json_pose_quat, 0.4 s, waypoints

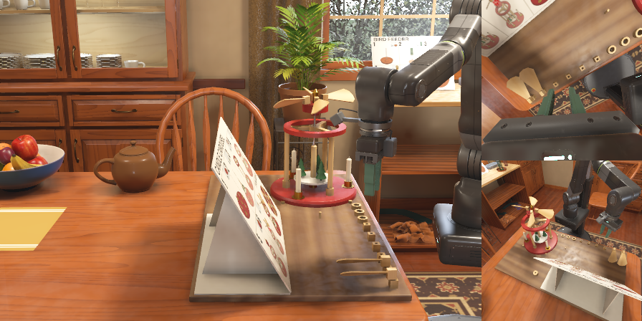R 362 419 938, -1 0 -100, -28 -96 1, 28. Base. Camera 375 1691 1382, 21 -93 -29, -98 -21 -1
{"arm": {"position": [0.362, 0.419, 0.938], "rotation": [0.003, 0.990, -0.140, -0.004], "gripper": 0.028}, "base": [0.000, 0.000, 0.000]}

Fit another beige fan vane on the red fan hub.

{"arm": {"position": [0.327, 0.504, 0.858], "rotation": [0.000, 0.995, 0.095, -0.009]}}
